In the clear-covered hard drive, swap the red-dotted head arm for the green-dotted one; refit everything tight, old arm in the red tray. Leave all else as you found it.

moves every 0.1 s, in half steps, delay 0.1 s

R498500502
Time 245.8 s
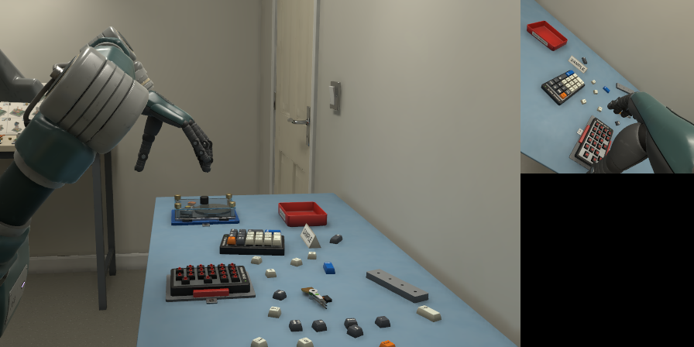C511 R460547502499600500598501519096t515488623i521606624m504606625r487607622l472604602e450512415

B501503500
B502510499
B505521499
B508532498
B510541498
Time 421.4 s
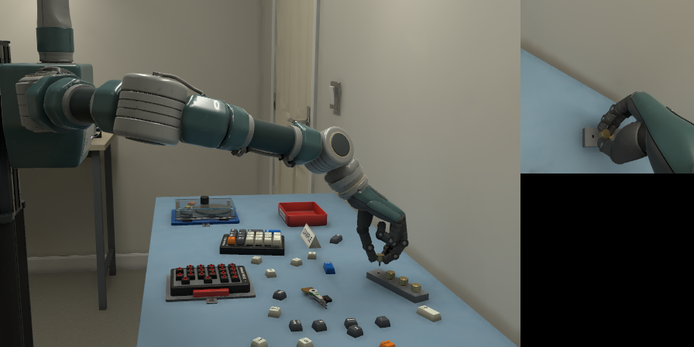C511 R556587496500600500600500500007t514535624i524557625m506558625r490543556l478542551e458518458

R496508507
R496508507
R496508507
R497508505
R497506503
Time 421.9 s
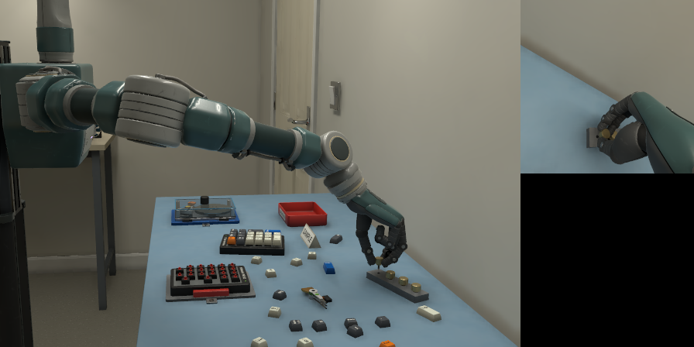C511 R556589497500600500600500500007t514535624i524557625m506558625r490543556l478542551e459518458

R498504502
R498504502
R498506502
R498506502t502512496i499494498
R498504502
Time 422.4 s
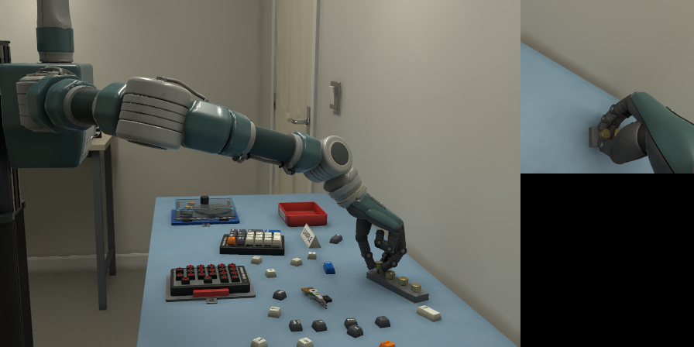C511 R555591497500600500600500500007t514535624i524557625m506558625r490543556l478542551e459519458

R498502502
hold
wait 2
Rt501507498i499497499m500496498
Rt500501500i500499500m500499500
Rt500499500i500501500m500501500
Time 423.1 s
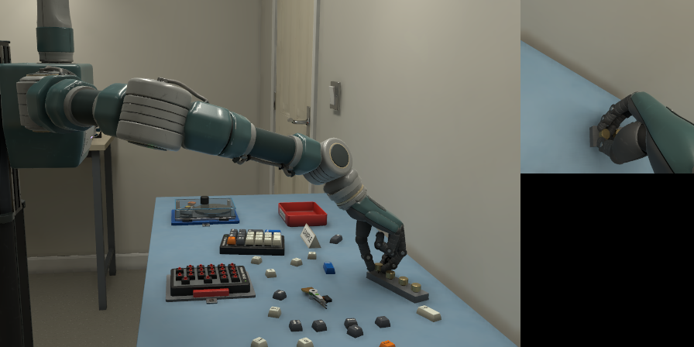C511 R556592497500600500600500500007t515535624i524557625m506558625r490543556l478542551e459519459

Rt500499500i500502500m500502500
Rt500498500i500503500m500502500
Rt500498500i500503500m500503500
Rt500492500i500510500m500508500r500498502l500499501
Rm500509500r500499504l501498505
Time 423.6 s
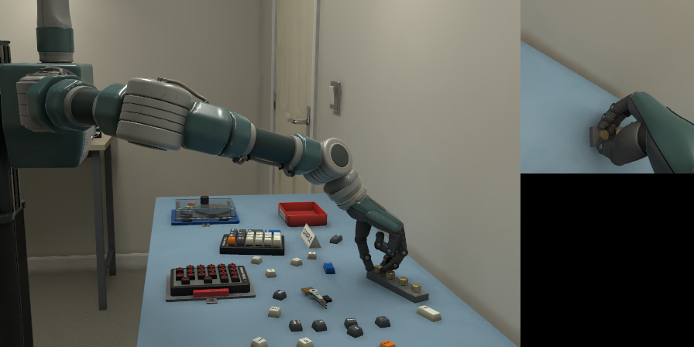C511 R556592497500600500600500500014t514532624i524560626m506561625r490543556l478542551e459519459

Rt501494500r500497505l500499504
Rr500499506l500499503
Rl501498503
Rr500500504l501498503
hold
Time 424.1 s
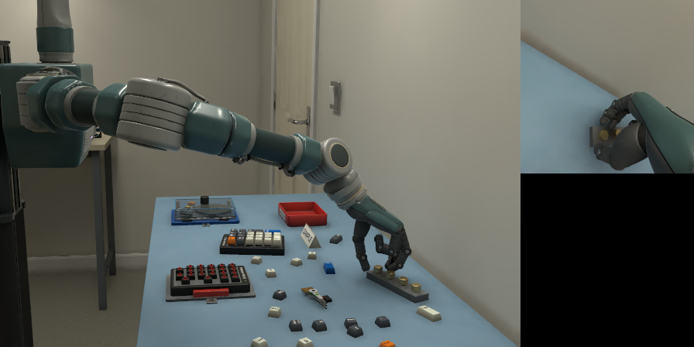C511 R556592497500600500600500500029t515525624i524569626m506570625r490540564l479538557e459519459

R497496503i499500500r500500502
R497482503l500501501
R498460502
R490444510l500501501
R471436531500502500500
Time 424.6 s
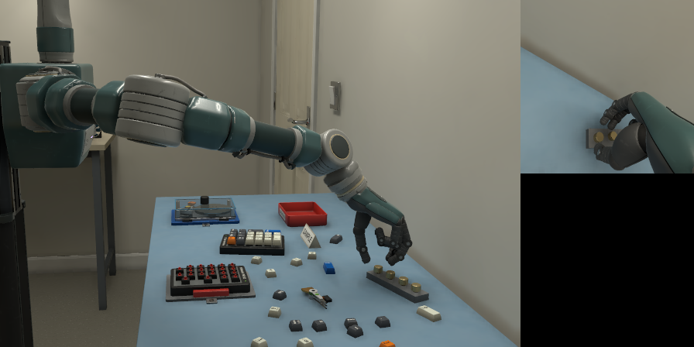C511 R556586497500600500600500499029t515525624i523569626m506570625r490540566l478539559e459518458

R450446553500504500500
R429472577500504500500
R417494591500504502500
R415500594500506502500e507488508
R415500594500506500500
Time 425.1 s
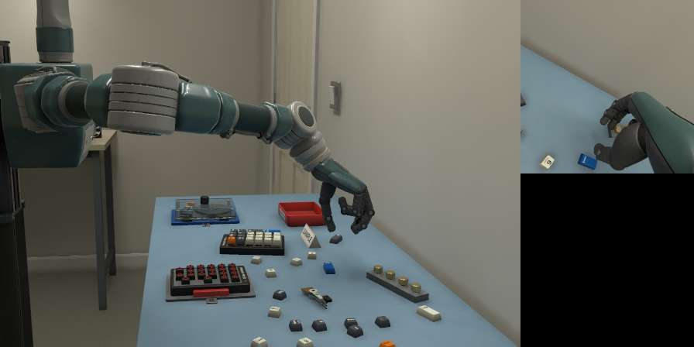C511 R537578518500600500600500495029t515525624i523569626m506570625r490540566l478539559e457513456

R415500594500504500500
R415498594500504502500
R415498594500506502500
R415500594
R415500594500504502500
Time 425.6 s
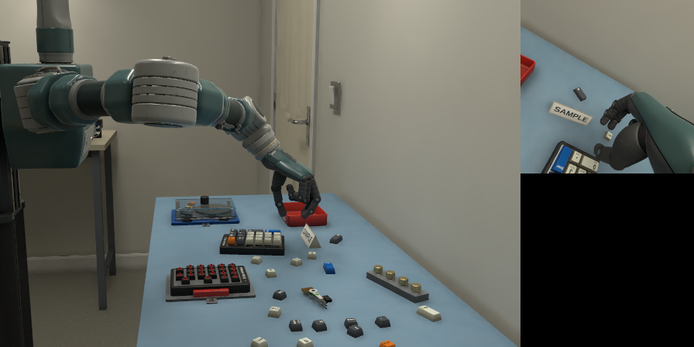C511 R516578540501600500600499491029t515525624i523569626m506570625r490540566l478539559e463512463

R415500592500506502500e548490572
R415500592500506500500
R417500593500506500500
R417500595
R417498595500504500500
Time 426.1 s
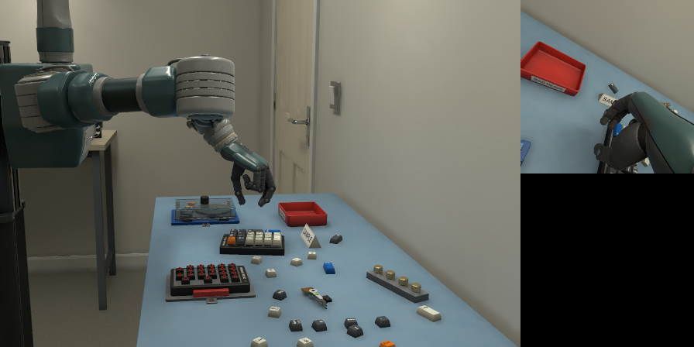C511 R492578568501600500599500486029t515525624i523569626m506570625r490540566l478539559e479511491

R415500592500506500500
R415500592500506502500e517482632
R417500593500504502500e504472638
R425504584500504500500e491470629
R441514565500504500500e487484601
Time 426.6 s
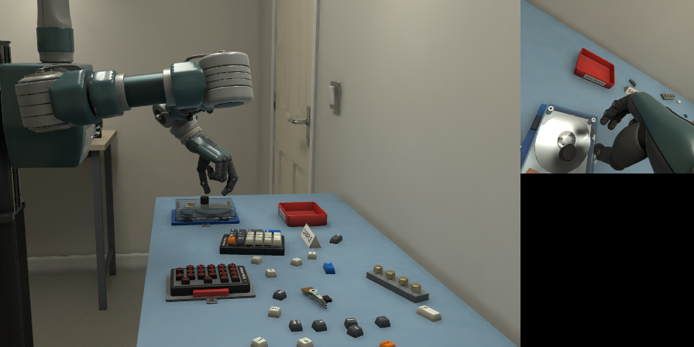C511 R469578593500600500598500481029t515525624i523569626m506570625r490540566l478539559e482507527

R460520543
R481524521
R493524505
R498520500
R498514500
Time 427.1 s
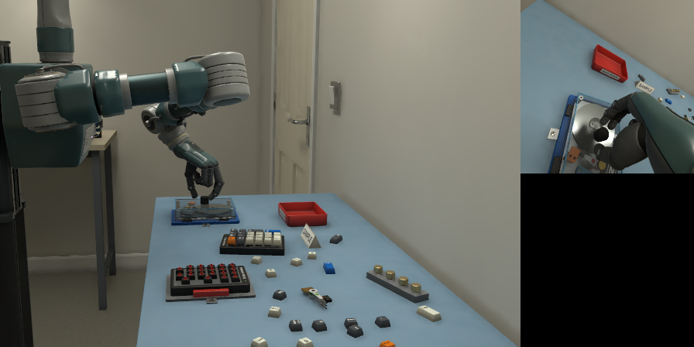C511 R464584598500600500598500480029t515525624i523569626m506570625r490540566l478539559e481510536

R498508500
hold
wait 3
R500500500
hold
hold
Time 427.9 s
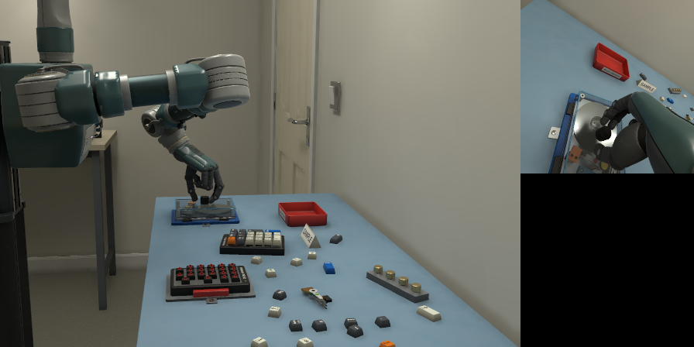C511 R464585598500600500598500480029t515525624i523569626m506570625r490540566l478539559e481510536

hold
Rt500505500i500495500m500495500
hold
Rt500505500i500494500
Rt500504500i500494500m500495500
Rt500504500i500494500m500495500
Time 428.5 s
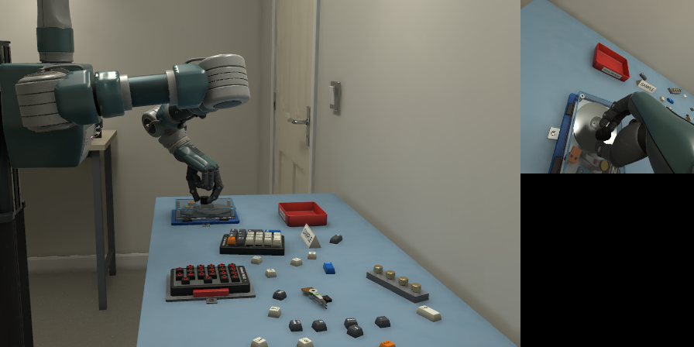C511 R464585598500600500598500480018t515530624i523563626m506564625r490540566l478539559e481510536

Rt500504500i500496500
Rt500502499i500497499m500499499
Rt501508497i499495498m500497498r500500499l501500499
Rt501515495i499492497m500494497r500500497l501500497
Rt501517495i498490497m500492497
Rr500500497
Rr500500497l501501498
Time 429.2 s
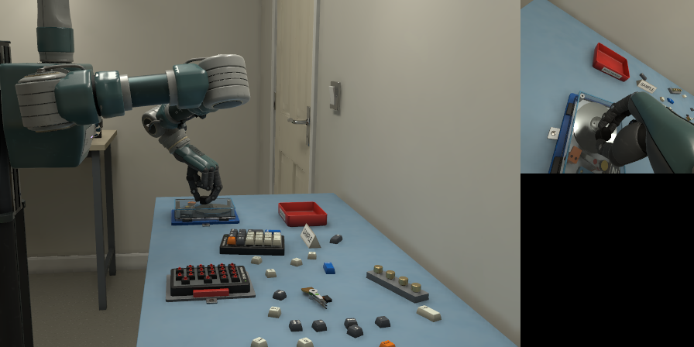C511 R464585598500600500598500480014t515532624i524561626m506562625r490540564l479539557e481510536

Rt501511497i499493498m500495498l501501498
Rr500500497l500501498
Rr500500497l500500498
Rl500500498
Rr500501497l500501498
hold
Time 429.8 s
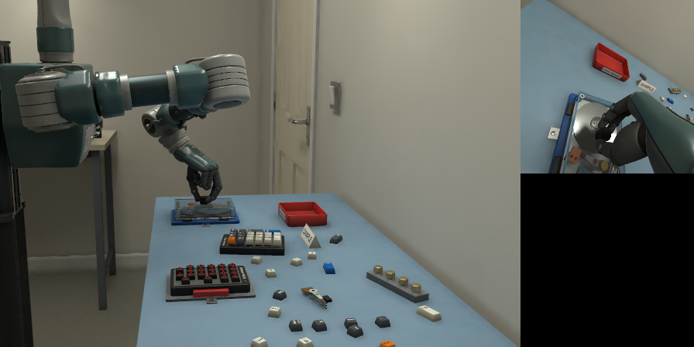C511 R464585598500600500598500480014t515532624i524561626m506562625r490540558l479541552e481510536

hold
Rr500501499l500501499
hold
hold
Rr500501499
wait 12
Rt502511497r499501500
hold
hold
R498496500
R498494500
R498490502
R498486502
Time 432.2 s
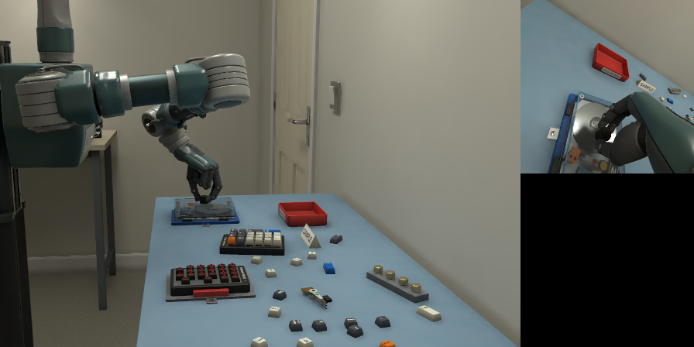C511 R464584598500600500598500480014t516532624i524561626m506561625r490543556l478542551e481510536

R498482500
R498478500
R498476502t502513496i498491497
R498474502t502515496m500494498
R505466507500498500500t502516494i498490496m500493497
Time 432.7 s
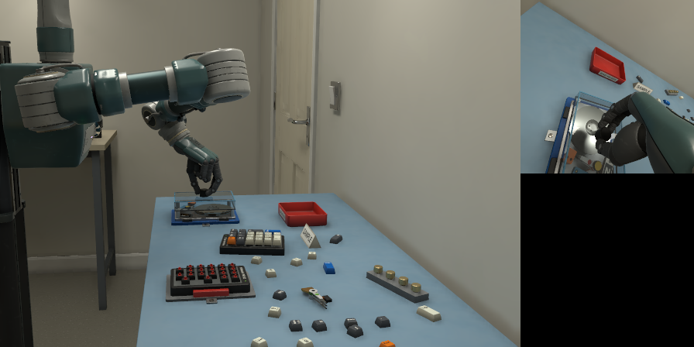C511 R464579598500600500598500480014t516532624i524561626m506561625r490543556l478542551e480506535

R517460518500494500500
R541472537500488500500
R564488556500482500500t502516495
R577496563500480498500
R578498566500478498500
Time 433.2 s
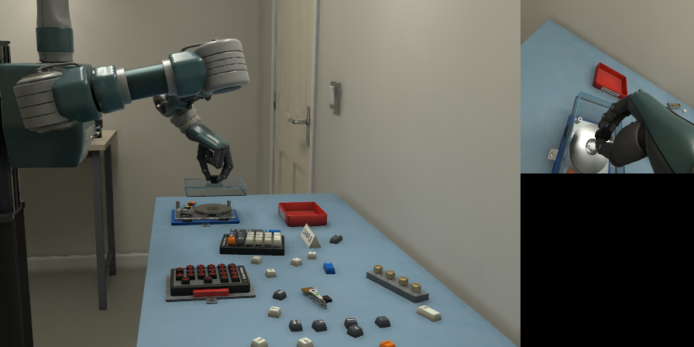C511 R475573607499600500600501490014t516532624i524560625m507561625r490543556l478542551e480503535

R576500565500478500500
R576500567500478498500e503534517
R576498567502478498500e505558515
R573504562502480498500e504580521
R557532549500482498500
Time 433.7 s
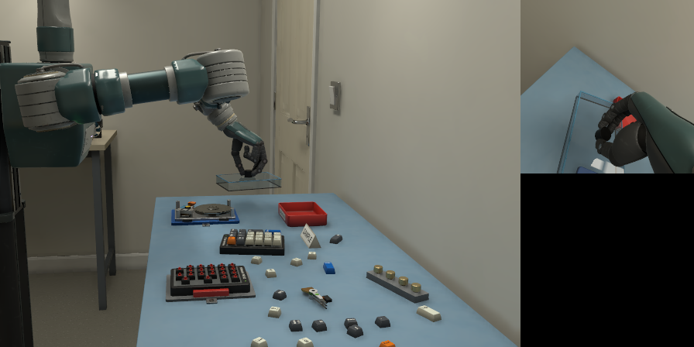C511 R494573623499600500600501508014t516532624i524560625m507561625r490543556l478542551e480509538

R537562530500484498500
R513570515
R501562504502496498500e497584495
R498540500e497576495
R498524498e497542497
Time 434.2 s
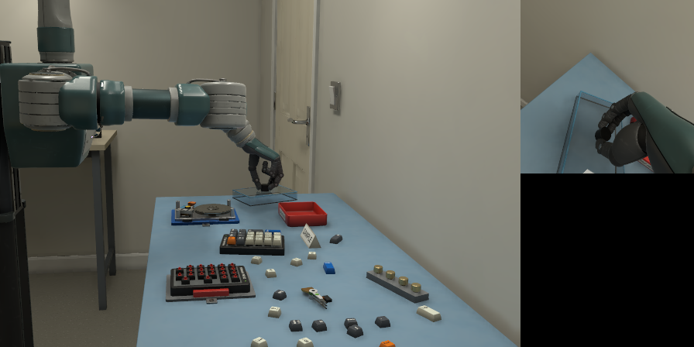C511 R503587631500600500598500519014t516532624i524560625m507561625r490543556l478542551e479530541

hold
R496502501
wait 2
R498500500t501512497i499493498m499495499
Rt500504499i500498499m500498499
Rt500499500i500501500m500501500
Rt500499500i500501500
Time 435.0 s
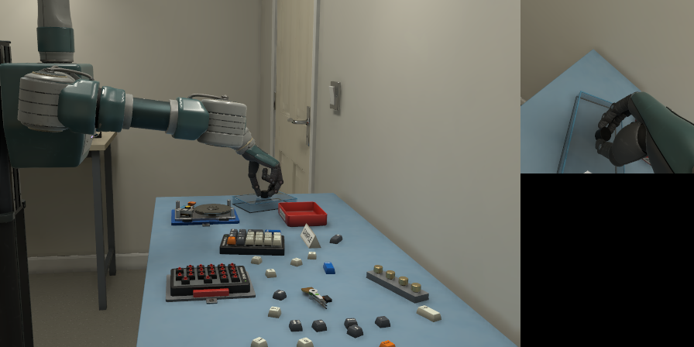C511 R503589631500600500598500519015t516531624i524561625m506562625r490543556l478542551e479532541

Rt500498500i500502500m500502500
Rt500498500i500502500m500503500
Rt500494500i499507500m500506500r500499501l500499501
Rt500495500r500500503l500500503
Rm500504500r500499504l500499504
Ri500502500r501497504l501498506
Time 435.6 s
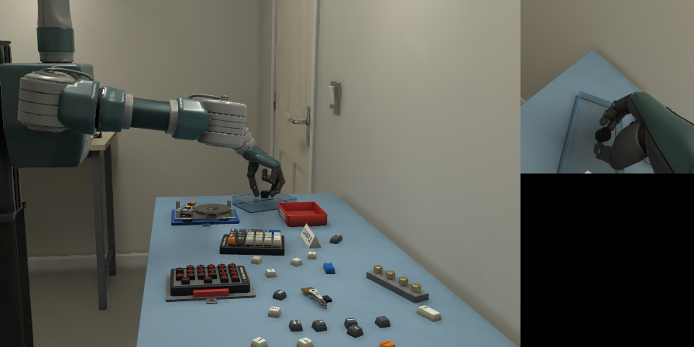C511 R503589631500600500598500519028t515525624i523568626m506568625r490542558l478542553e479532541

R498498500r500498506
R498496500l500499502
R498490500l500500502
R498470500r500500502
R498454500
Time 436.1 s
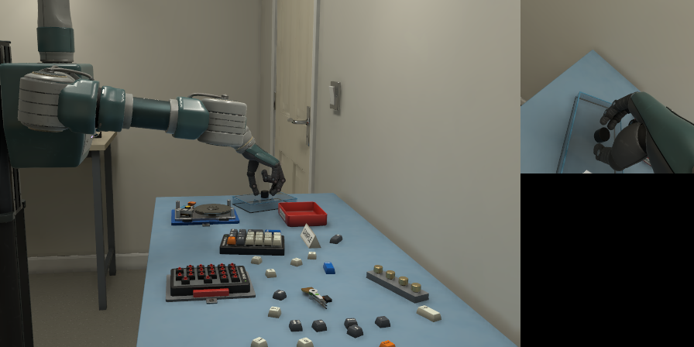C511 R503586631500600500598500519030t515524624i524569626m506569625r490540565l478540559e480530541

R498464500
hold
hold
hold
Rt500499500i500502500
Rt499492502i499511502m499492496
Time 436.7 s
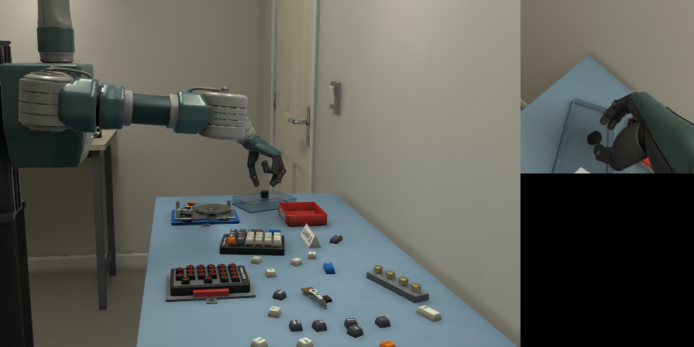C511 R503582630500600500598500519030t515524624i524570626m506569625r490540566l478540559e480527541

Rt499479502i496524502m499479478
Rt500469500i496531499m499477463
Rt501472497i495525496m499486459
Rm500494472
Rt500492498m501498486
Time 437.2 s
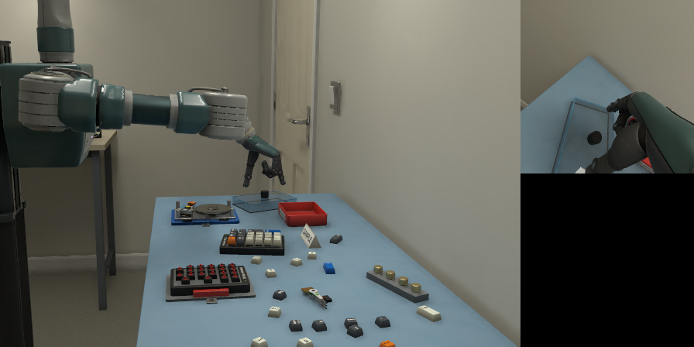C511 R503582630500600500598500519066t515493624i519602625m505545584r490540566l478540559e480528541

Ri497503499m501498494
hold
hold
R482496488500504500500t500505501i499494501
R465494472500508500500t500511502i500488502
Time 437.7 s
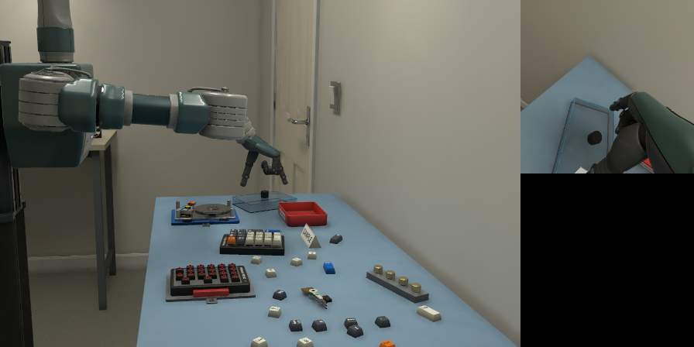C511 R502582630500600500598500518070t515489623i515604624m506543574r490540566l478540559e480527540

R446496454500512500500t500515501i500484501
R431498440498516500500t500513500i500487500e507508467
R418500432498518500500t500510500i500489500e505516468
R411500428500520502500t500511500i500495500e507496469
R409500426500520502500t500507500i500495500e507464479
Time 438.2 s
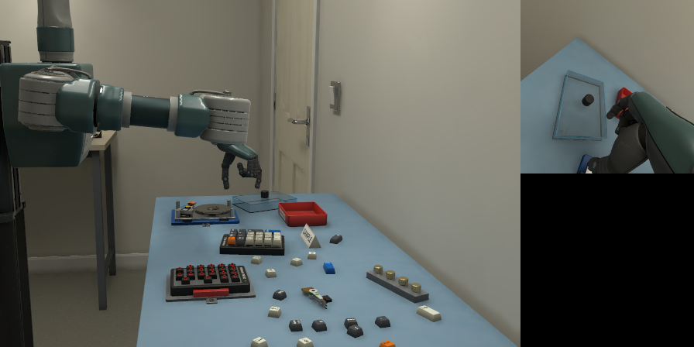C511 R486581616501600501600499506043t515506624i515585625m506543574r490540566l478540559e481529533

R411500426498520502500i500495500e506438491
R411500426498520502500t500503500
R411500426498520502500i500497500e496428509
R418502432498520502500t500509499i500492499m500500498r500501498l501500499e491406523
R429504440498518502500t500499500i500499500m500501500r500500501l501499501e486414528
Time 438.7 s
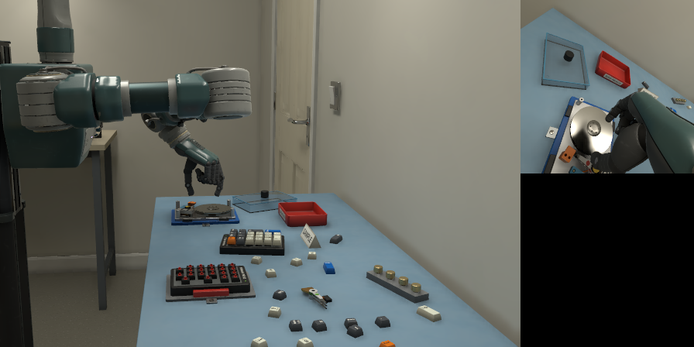C511 R461581594501600501599499486031t515514624i515578625m506543574r490540565l478540559e481510532

R448514458498512502500t500499500i500501500r500500501e486450528
R470522477498508502500t500497500m500500501e494482519
R488518491
hold
hold
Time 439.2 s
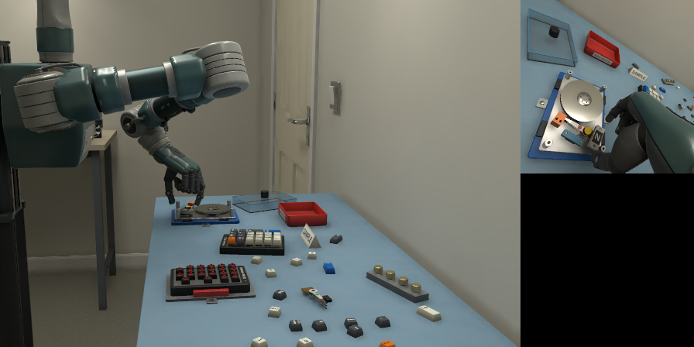C511 R454585588500600500598500480032t515514624i515579625m506544574r490540566l479539560e480505537

hold
R498516502499500496500e503526507
R498532500498500491500e506554509
R498532500e502554509
R498522502e504534499
R498512502e500520500
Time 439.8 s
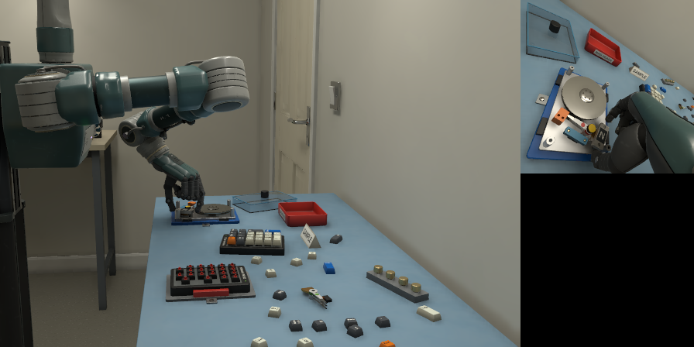C511 R454590588503600499598497479032t515514624i515579625m506543574r490540566l479539560e481513538

Re500508498
hold
hold
Rt500504500i500497500
Rt500506500i500495500
hold
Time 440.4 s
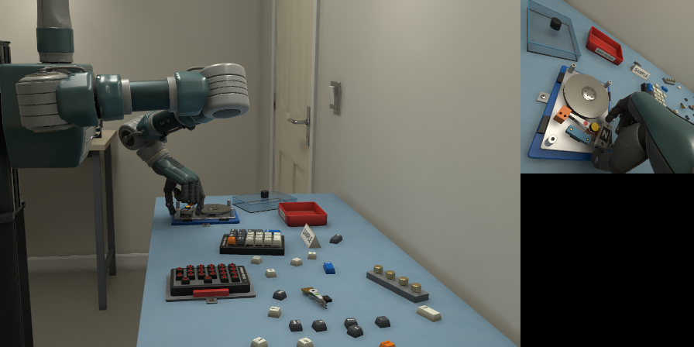C511 R454591588503600499598496480030t515516624i515578625m506543574r490540566l479539560e481515538

Rt500504500i500495500
Rt500504500i500496500
Rt500499500i500496500
Rt500498500i500496500
Rt501514497i501486497m500500499r500500498l500501499
Rt503531492i504472491m500500497r500500497l500500497
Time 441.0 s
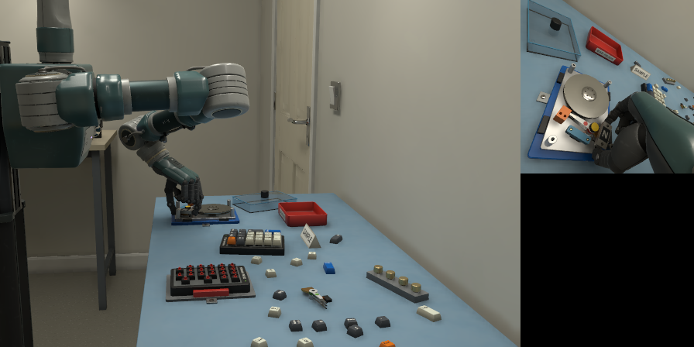C511 R454591588503600499598496480024t515518624i515571626m506543574r490540566l479539560e481515538

Rt504542484i506462482l501500497
Rm500500497r500500497l501500497
Rt504541484i506461482m500500497r500500497l501501497
Rm500500497
Ri506461482m500500497r500500497l500500498
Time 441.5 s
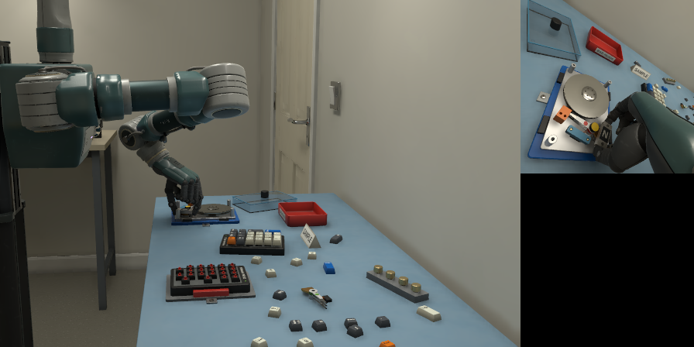C511 R454591588503600499598497480020t515522624i515570625m506543570r490540562l479540555e481515538

Rm500500497r500500497l500500498
hold
Rm500500497r500501497l500501498e501512496
R498498500500500498500
Re501510496
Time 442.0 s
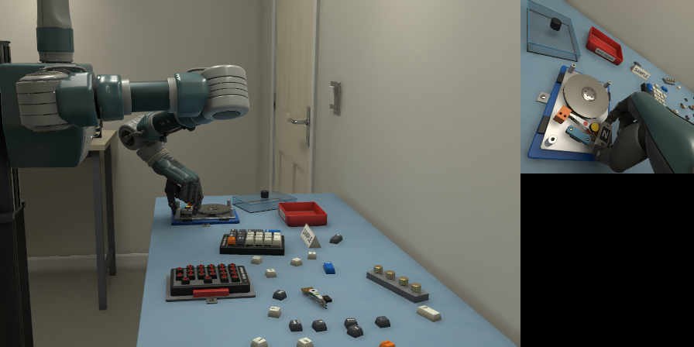C511 R454591588504600499598496480020t515521624i516569625m507544565r490540557l479540552e481516537

Rt505541483m500501498r500501499l500501499
R500498502500500502500
R500494502501500504500e502482492
R500492500501500504500m500501499r499501499e499480494
R498492500
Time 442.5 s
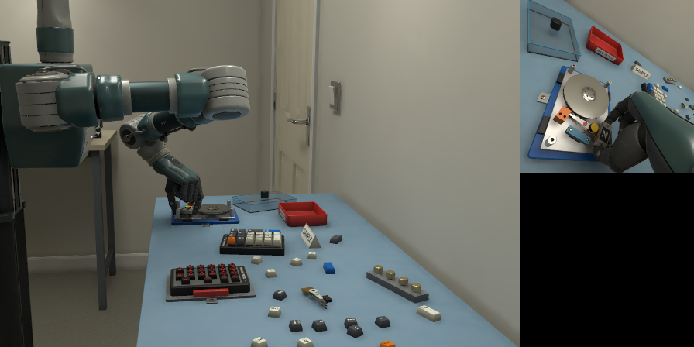C511 R454591588502600500598498480020t515521624i516569625m507545563r490541557l478541551e481516537

R498488502502500502500
R498486502501500504500
R498486500
R498488500
R498486502e498480500
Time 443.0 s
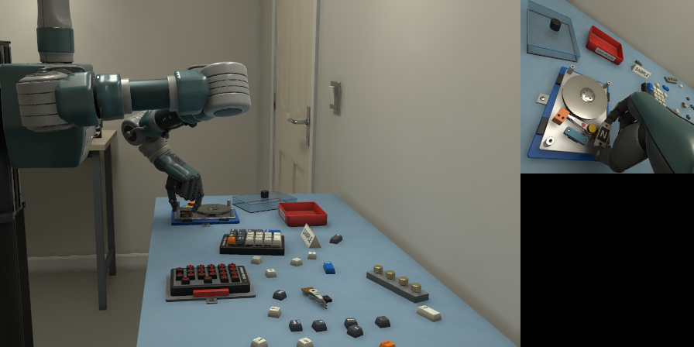C511 R454589588500600500598500480021t516522624i516570625m506545562r490542556l478541551e481514535

R498484502e495474503
R498492502500500500500
hold
R498500500
hold
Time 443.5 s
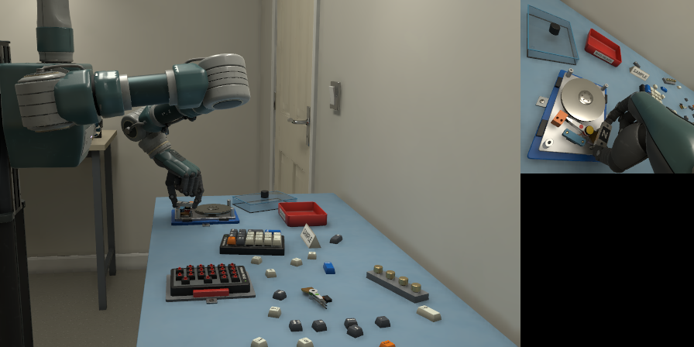C511 R454587588500600500598500480021t516522624i516570625m506545562r490542556l478541551e481510536

hold
hold
R505480497500496500500
R515462489500490500500
R542468466500480500500
R567486445500470500500
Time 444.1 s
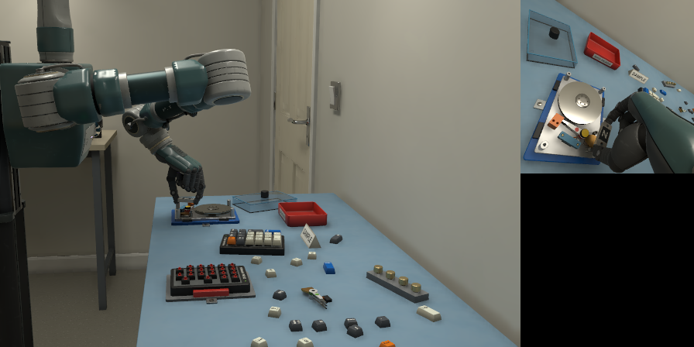C511 R457582586500600500599500485021t516522624i516570625m506545562r490542556l478541551e482505526

R582496433500466500500
R581502437500466500500
R561526452500468500500
R539550469500474498500
R519560488500484498500
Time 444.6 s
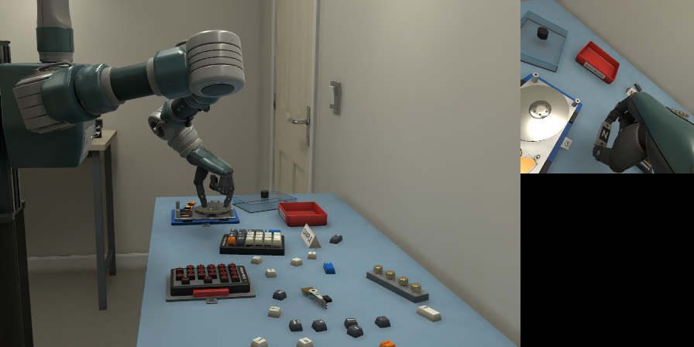C511 R477585570500600500599500515021t516522624i516570625m506545562r490542556l478541551e478504494

R507554497
R498538502
R496520501
R498508502
hold
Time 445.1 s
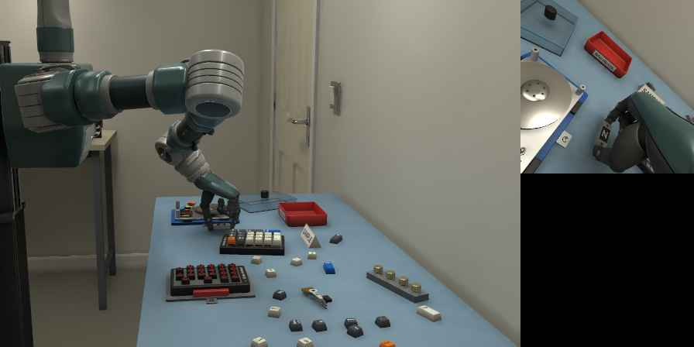C511 R478595569500600500598500520021t516522624i516570625m506545562r490542556l478541551e479510494

hold
R498500502
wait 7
Rt502530490i504471490r500501500
Rt501509498i501491498r500501500
Rt500499500i500501500r500499500
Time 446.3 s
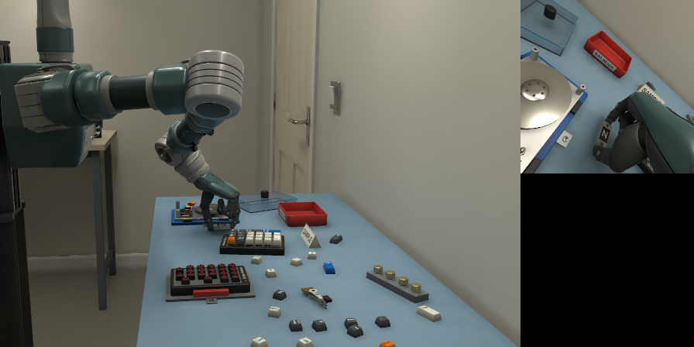C511 R478595569500600500598500519021t515522624i517570625m506545562r490542556l478541551e479510494

Rt500499500i499501500r500499500
Rt500499500i499502500
Rt501499500i500502500
Rt501493500i500507500m500499502r500500502l500499501
Rt500492500i500511500m500498507r500499504
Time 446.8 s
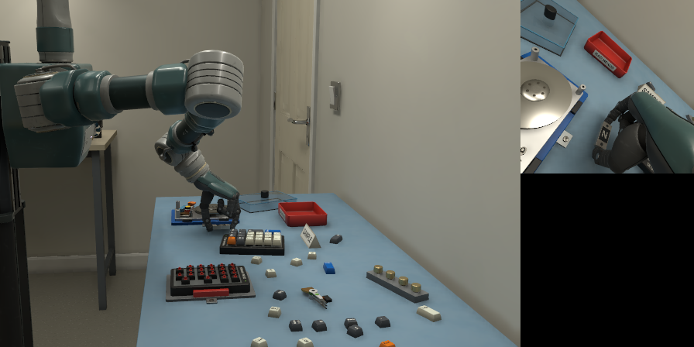C511 R478595569500600500598500519025t515519624i516572625m506545562r490541556l478541551e479510494

Rt499492500i499512500m500498507l501498505
Rt499496500i499509500m500499507r500499506l501499504
Rt499501500i499506500m500500505
R498498502t500506500i500496500m500501504r500500505l500500504
R498490502t500518498i501482499m500501501r500500501l500500502
